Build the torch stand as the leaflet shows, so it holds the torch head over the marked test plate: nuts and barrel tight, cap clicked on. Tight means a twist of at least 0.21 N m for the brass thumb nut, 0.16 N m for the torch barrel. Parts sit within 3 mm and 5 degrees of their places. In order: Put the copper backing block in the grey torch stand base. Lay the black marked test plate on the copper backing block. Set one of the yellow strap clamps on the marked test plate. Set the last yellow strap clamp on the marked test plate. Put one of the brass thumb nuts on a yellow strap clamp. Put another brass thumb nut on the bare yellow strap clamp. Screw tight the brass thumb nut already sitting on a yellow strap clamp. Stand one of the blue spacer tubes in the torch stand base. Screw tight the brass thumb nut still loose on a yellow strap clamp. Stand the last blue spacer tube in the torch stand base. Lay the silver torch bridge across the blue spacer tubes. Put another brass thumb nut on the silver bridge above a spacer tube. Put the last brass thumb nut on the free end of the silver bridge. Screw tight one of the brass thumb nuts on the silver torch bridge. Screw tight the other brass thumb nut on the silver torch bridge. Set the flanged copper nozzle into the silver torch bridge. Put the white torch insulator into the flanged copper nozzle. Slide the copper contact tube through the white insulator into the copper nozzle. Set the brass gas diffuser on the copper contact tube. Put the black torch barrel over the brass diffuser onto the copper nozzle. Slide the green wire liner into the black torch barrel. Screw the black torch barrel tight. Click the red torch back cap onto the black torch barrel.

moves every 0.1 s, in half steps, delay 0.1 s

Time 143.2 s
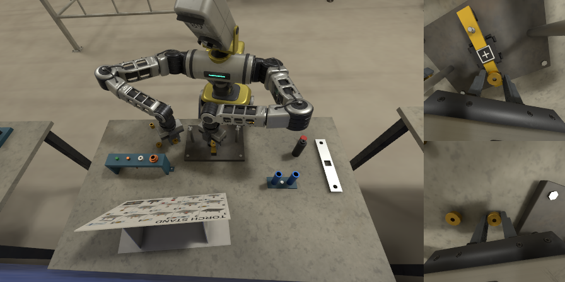C557 R445700382500600500589500546028e385627419 L493685366500600500578500437038e564624355

L500500500501378501500e500486503
L500500500501380501500
L501500499500380500500
L500500500500380500500e499482504
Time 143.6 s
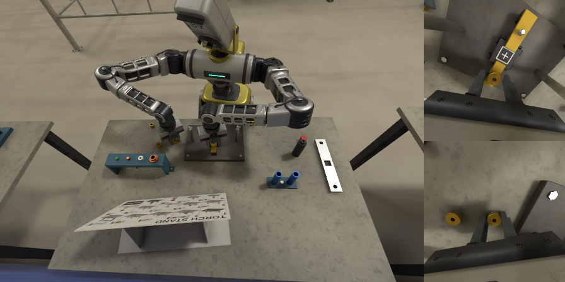C557 R445700382500600500589500546028e385626419 L493685366500600500598500522038e564621355

L500500500500380500500
L500498500500380500500
L500500500500380500500
L500500500500380500500e498480506
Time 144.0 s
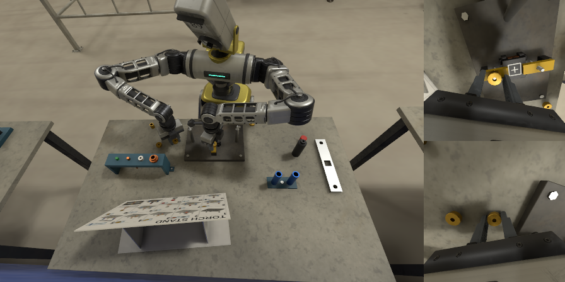C557 R445700382500600500589500546028e385626419 L493685366500600500535500594038e564618356

L499500501500380500500
L499500501500378500500
L500500500500378500500
L501500499500380500500e496476507
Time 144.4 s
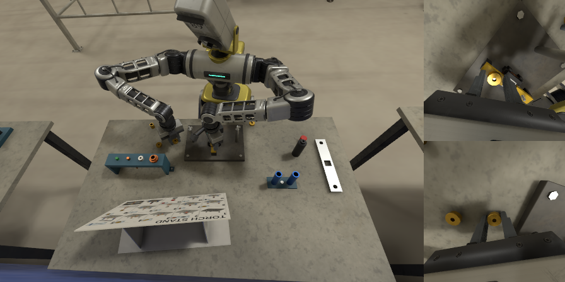C557 R445700382500600500589500546028e385627419 L493685366500600500449500586038e563614357

L500500500500380500500
L500500500500380500500
L500500500500380500500
L500498500500380500500
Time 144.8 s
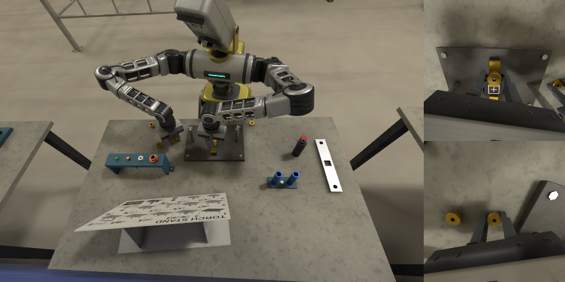C557 R445700382500600500589500546028e385626419 L493685366500600500401500514038e562609359

L500498500500380500500e491470513
L500500500500380500500
L500500500500396500461
L500500500500478500500
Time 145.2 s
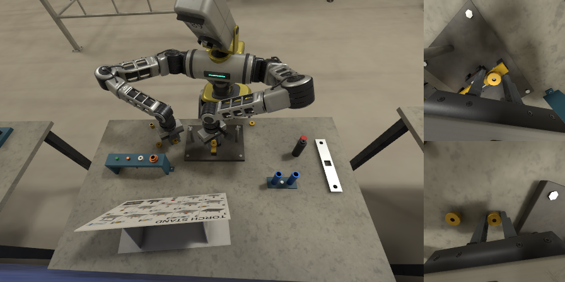C557 R445700382500600500589500546028e385626419 L493685366500600500420500441038e560604361

L500500500500566500500
L500500500500612500500
L500500500500620500500
L500500500500620500500
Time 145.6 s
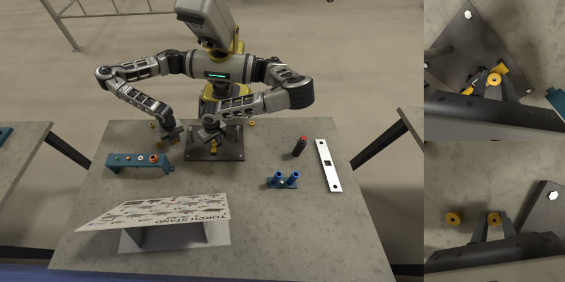C557 R445700382500600500589500546028e385626419 L493685366500600500412500452029e561606360

L500500500500622500500e507520493
L500500500500622500500
L500500500500620500500
L500500500500620500500
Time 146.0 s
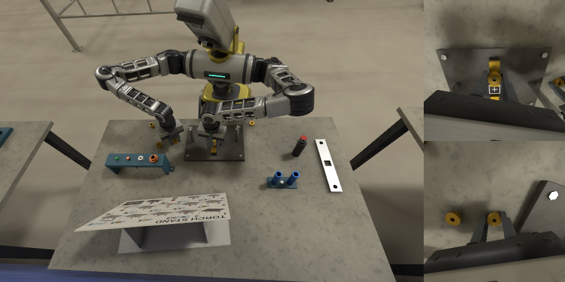C557 R445700382500600500589500546028e385627419 L493685366500600500408500539029e562611358

L500500500500620500500e502516494
L500500500500622500500
L500500500500622500500
L500500500500620500500
